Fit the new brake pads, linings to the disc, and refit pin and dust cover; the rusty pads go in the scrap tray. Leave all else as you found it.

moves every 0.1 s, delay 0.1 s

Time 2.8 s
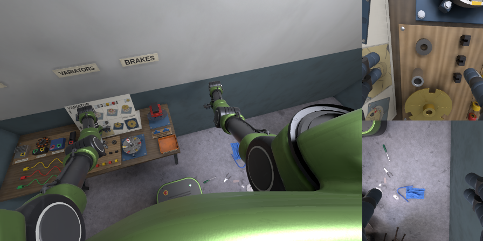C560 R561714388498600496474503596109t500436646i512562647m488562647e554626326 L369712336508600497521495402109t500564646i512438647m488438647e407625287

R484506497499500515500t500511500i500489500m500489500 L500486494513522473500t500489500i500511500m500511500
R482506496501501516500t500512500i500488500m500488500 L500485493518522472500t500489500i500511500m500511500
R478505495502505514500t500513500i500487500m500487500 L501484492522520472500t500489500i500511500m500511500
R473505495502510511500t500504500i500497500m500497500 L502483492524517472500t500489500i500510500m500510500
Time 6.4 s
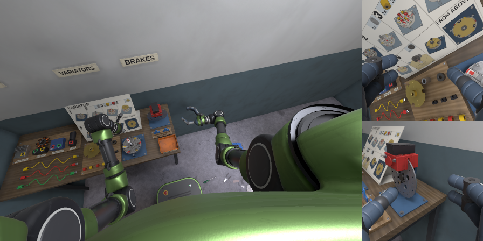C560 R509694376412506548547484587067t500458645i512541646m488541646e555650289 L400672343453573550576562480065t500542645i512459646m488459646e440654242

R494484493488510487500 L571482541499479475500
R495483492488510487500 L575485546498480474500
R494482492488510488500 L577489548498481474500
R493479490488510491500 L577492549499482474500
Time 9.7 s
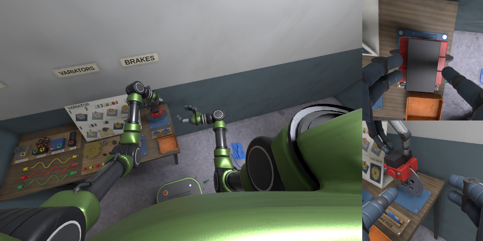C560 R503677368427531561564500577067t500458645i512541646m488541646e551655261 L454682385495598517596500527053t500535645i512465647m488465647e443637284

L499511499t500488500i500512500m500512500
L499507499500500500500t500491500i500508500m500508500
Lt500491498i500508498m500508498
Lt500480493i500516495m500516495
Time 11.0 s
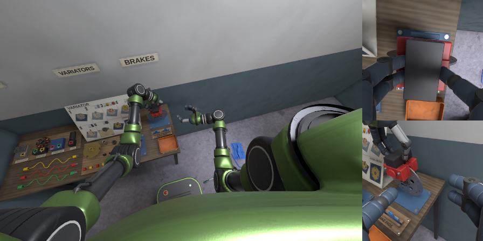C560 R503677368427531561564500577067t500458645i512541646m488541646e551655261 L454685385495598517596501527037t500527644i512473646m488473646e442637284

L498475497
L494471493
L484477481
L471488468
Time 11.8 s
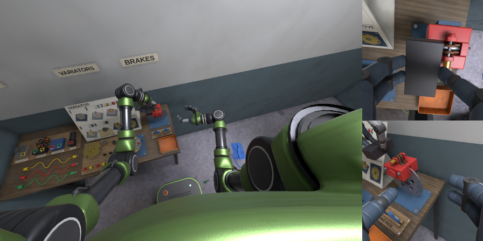C560 R503677368427531561564500577067t500458645i512541646m488541646e551655261 L443677373495598517596500527037t500527644i512473646m488472646e439643275

L471550467499500500500
L481561478
L490568488
L496571493
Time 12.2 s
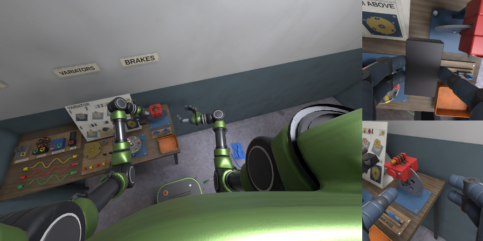C560 R503677369427531561564500577067t500458645i512541646m488541646e551655262 L433690362495598517596500527037t500527644i512473646m488472646e437648265

L498570497
L500567497
L500557498
L500544498
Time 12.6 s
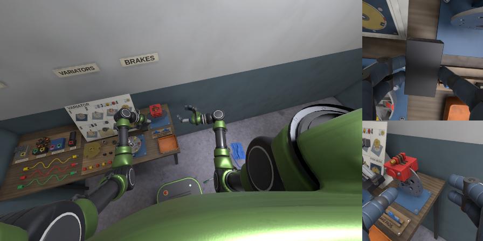C560 R503677368427531561564500577067t500458645i512541646m488541646e551655261 L432713361495599516596500527037t500527644i512473646m488472646e437648263

L500528498
L500514498
hold
hold
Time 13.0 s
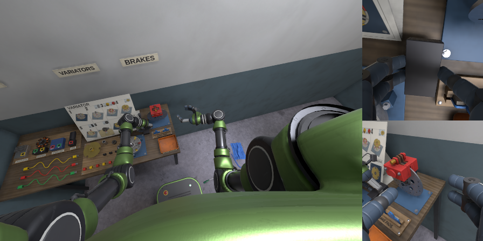C560 R503677368427531561564500577067t500458645i512541646m488541646e551655261 L432724361495599516596500527037t500527644i512473646m488472646e436648265

hold
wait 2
L501505500496499500500
L501510500493499500500
L501512500493499500500
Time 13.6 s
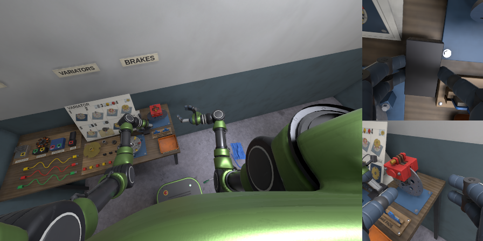C560 R503677368427531561564500577067t500458645i512541646m488541646e551655262 L432725361495599516596500527037t500527644i512473646m488472646e436647265

L500511499
L500507499
hold
hold
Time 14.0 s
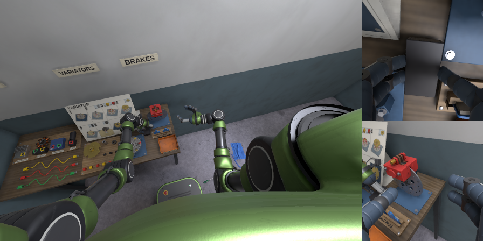C560 R503677368427531561564500577067t500458645i512541646m488541646e551655261 L432729361495599509596502528037t500527644i512473646m488472646e435645270

hold
Lt500467485i500529489m500529489
hold
Lt500474490i500523493m500523493
Lt500491497i500508498m500508498
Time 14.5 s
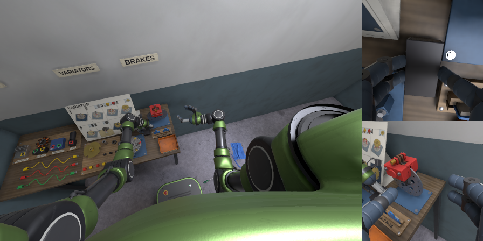C560 R503677368427531561564500577067t500458645i512541646m488541646e551655262 L432729361495599509596502528037t500527644i512473646m488473646e435645270

Lt500501500i500499500m500499500
L501498499t500502500i500498500m500498500
Lt500503500i500497500m500497500
L501497499t500503500i500496500m500496500
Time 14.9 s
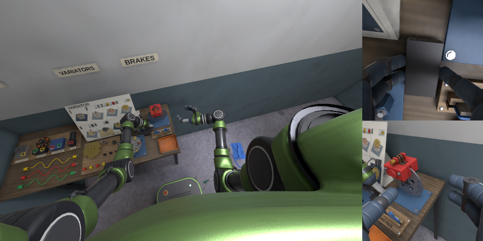C560 R503677368427531561564500577067t500458645i512541646m488541646e551655261 L432729361495599509596502528042t500530644i512470646m488470646e435645270

L500495499t500506501i500495500m500495500
L500487499
L500477499t500497501i500505500m500504500
L500466498500498499500t500489500i500512500m500512500
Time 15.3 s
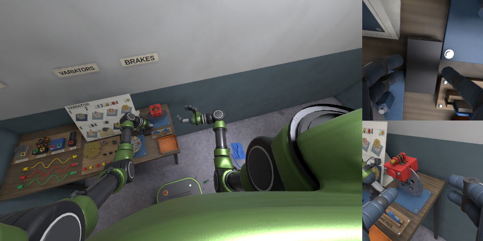C560 R503677368427531561564500577067t500458645i512541646m488541646e551655261 L432727361495599510596502528052t500535645i512466646m488466646e436646270

L500456498500496499500
L500445499501493499500t500489500i500510500m500511500
L500437499501491499500t500492498i500506499m500506499
L500431499502489499500t500498500i500503500m500502500
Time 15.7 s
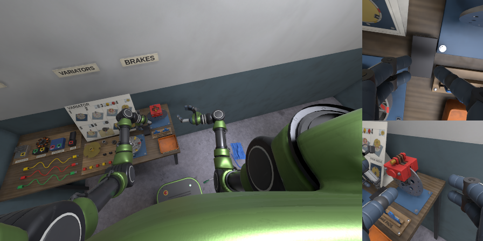C560 R503677368427531561564500577067t500458645i512541646m488541646e551655261 L432713361496599510595501532027t500522645i512478647m488478646e436647266

L501429499501488498500t500494498i500506498m500505498
L506429502502486498500t500484494i500513496m500513496
L514432507502485498500t500499500i500502500m500502500
L528445516502484498500t500493498i500506499m500506499
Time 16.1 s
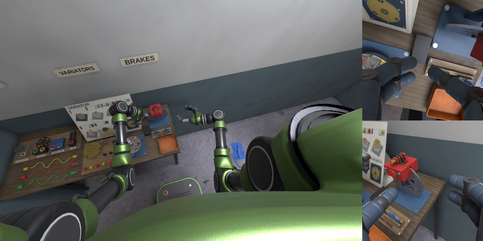C560 R503677368427531561564500577067t500458645i512541646m488541646e551655262 L433691361496599511589499545008t500512642i512487644m488486644e437648263

L541460525502484498500t500510504i500493503m500493503
L551478531502486498500t500507503m500495502
L554492533502487498500
L548499529502490498500
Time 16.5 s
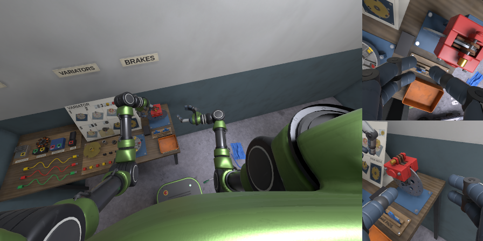C560 R503677368427531561564500577067t500458645i512541646m488541646e551655262 L445679369496599512581496559018t500518645i512483646m488483646e440647268

L538502522501492498500
L524501513501495499500
hold
hold
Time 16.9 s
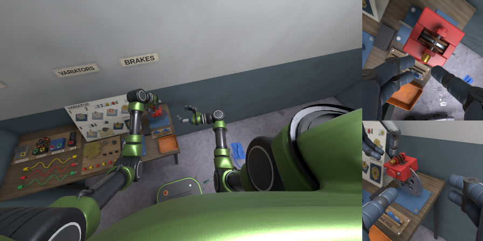C560 R503677368427531561564500577067t500458645i512541646m488541646e551655261 L456679376496599513575495566021t500520645i512481647m488481647e444644273

hold
hold
L500506500500499500500i500501500
L499513502500498500500t500496499i500503499m500503499
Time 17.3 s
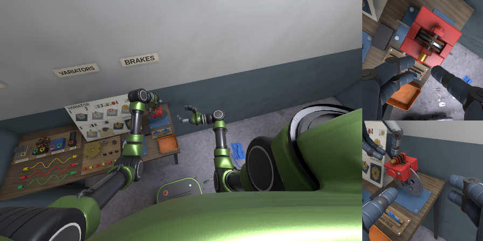C560 R503677368427531561564500577067t500458645i512541646m488541646e551655261 L457679377496599513575494566021t500520645i512481647m488481647e445644273

L499517502500497500500t500498500i500502500m500502500
R500499499 L498517502501497499500t500496499i500503499m500503499
L499515501t500501500i500499500m500499500
L499512500t500497499i500503499m500502499
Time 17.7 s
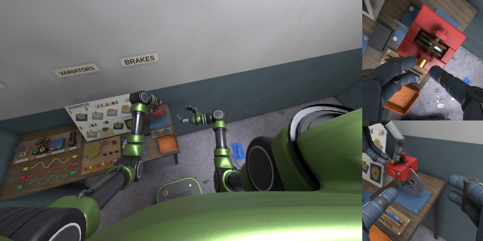C560 R503677368427531561564500577067t500458645i512541646m488541646e551655261 L457685378496599513573494568016t500517645i512484646m488484646e445644273

L499508500t500498501i500502501m500502501
L500505499t500497501i500504501m500503501
Lt500497501i500504501m500503501
L500500499t500495500i500505500m500505500
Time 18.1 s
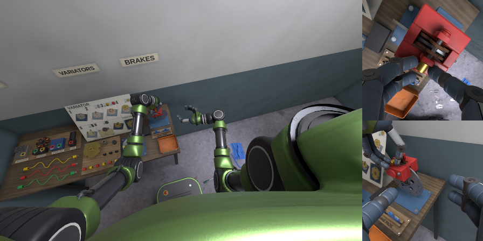C560 R503677368427531561564500577067t500458645i512541646m488541646e551655261 L457688378496599513572493569012t500515646i512486647m488485647e445645272

Lt500495500i500506500m500506500
Lt500494500i500502500m500506500
Lt500500499i500501499m500505500
Lm500506499
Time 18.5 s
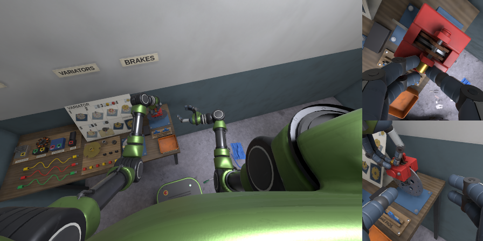C560 R503677368427531561564500577067t500458645i512541646m488541646e551655261 L457688378496599513572493569005t500512646i512487648m488491647e445645272

Rt500501500 L500499498t500494497i500508497m500503498
Rt500506500i500496500m500496500 L501499494t500489496i500511496m500505497
Rt500504500 L502499489t500486495i500513496m500506497
Rt500507500i500494500m500494500 L504499483i500513495
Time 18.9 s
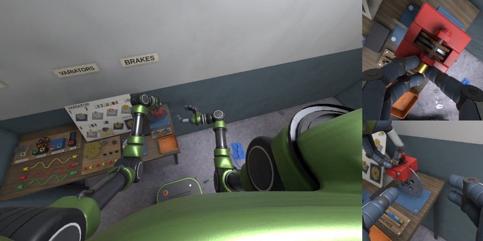C560 R503677368427531561564500577063t500460645i512540646m488540646e551655261 L457688377496599514572493569001t500510645i512488647m488496645e445645272

Rt500517497i500486499m500486499 L505499478i500514495
Rt500501500i500499500m500499500 L507499473t500491496i500516494m500502499
R498499498t500510498i500492499m500492499 L507499470
R489498498501503498500t500497502i500500501m500500501 L506499468
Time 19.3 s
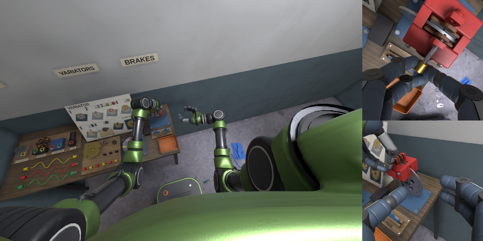C560 R503677368427531561564500577045t500470644i512532646m488532646e551655261 L459687371496599514572493569000t500508645i512487648m488499644e445647267

R476496498502506496500t500501501i500496501m500496501 L502498468
R460493497504510493500t500503500i500497500m500497500 L487495470
R448492496505514491500t500503500i500497500m500497500 L469491472
R440492498506516489500t500505499i500496499m500496499 L452487474
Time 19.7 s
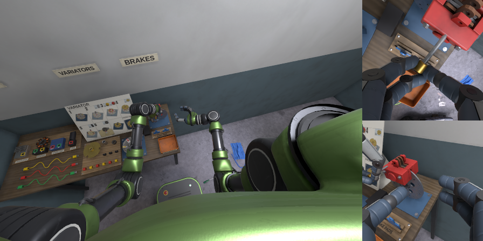C560 R495677368433533566569495572040t500472645i512529646m488529646e550655258 L458687361496599514572493569000t500508645i512487648m488499644e445651258

R437494502506518489500t500512497i500490498m500490498 L441485475
R437497508507518489500t500501500i500499500m500499500 L436484475
R439500513507517489500t500509498i500493499m500493499 L435484475
R441503517507516489500t500498502i500500501m500500501 L435484476
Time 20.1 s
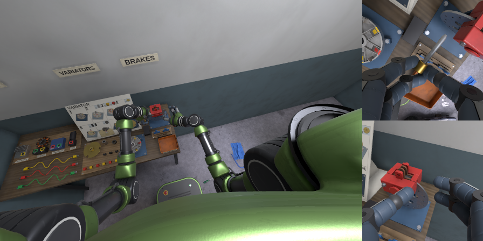C560 R477676371452536580580481557027t500479644i512523646m488523646e552655256 L440682354497599514572493569000t500508645i512487648m488499644e442652253

R444504518506516490500t500502500i500497500m500497500 L438484477
R450504516506514491500t500510497i500491498m500491498 L448486480
R459502513505511493500t500501500i500499500m500499500 L459489483
R474501508t500507498i500494499m500494499 L475492489
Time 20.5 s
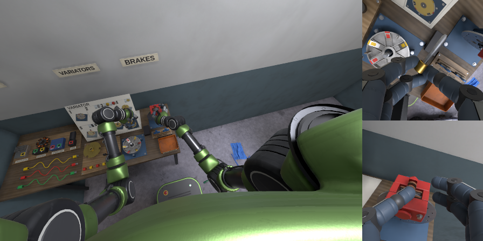C560 R460678376470535589585469542017t500484643i512518645m488518645e547654265 L422678347497599514572493569000t500508645i512487648m488499644e438652250

R487499503502504498500t500493503i500504502m500504502 Lt500492497i500517493
hold
L500499498
R501499499500500500500
